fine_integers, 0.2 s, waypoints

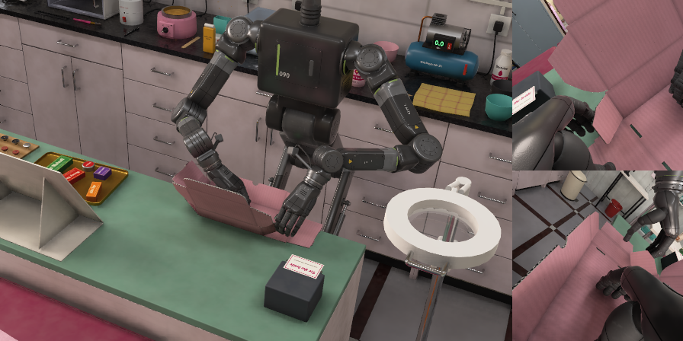R 443 -36 816, 4 1 -100, -3 100 1, 85, tips 15 -4 125, 21 97 125, 4 95 125, -12 97 121, -28 98 106. L 478 162 847, -2 -21 -98, -99 15 -1, 52, tips 15 -14 124, 20 -81 125, 4 -80 125, -13 -81 121, -28 -83 109. Camera 1909 685 2005, -77 -34 -54, -43 90 5
44331,-3644,81638,-465,31010,204,8514,1475,-397,12457,2143,9719,12550,404,9515,12512,-1238,9712,12149,-2797,9773,10582,47769,16242,84737,19469,-22569,2115,5207,1489,-1360,12434,2037,-8096,12532,404,-8037,12530,-1251,-8122,12146,-2758,-8315,10938

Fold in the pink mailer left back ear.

44268,-3877,80534,-413,31124,46,8512,1467,-185,12494,2077,9668,12546,232,9973,12614,-1235,9730,12147,-2780,9762,10581,47016,12929,85313,19384,-22581,2061,5200,1507,-1350,12437,2137,-7931,12531,398,-8100,12524,-1254,-8179,12145,-2754,-8391,10938
